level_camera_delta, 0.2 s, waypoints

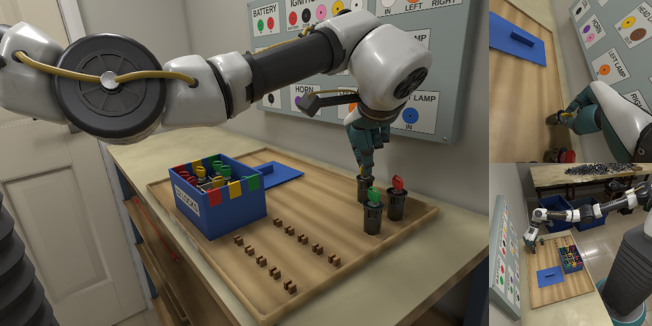R 195 221 509, 17 98 11, 3 -11 99, 0, tips 15 37 125, 16 55 126, 6 44 74, -10 40 66, -21 39 59. Base. Camera 1163, -4 35 93, 99 11 0

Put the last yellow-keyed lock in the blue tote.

R500500500500500500500t500507497i502492496m500500498r500500498l500500499
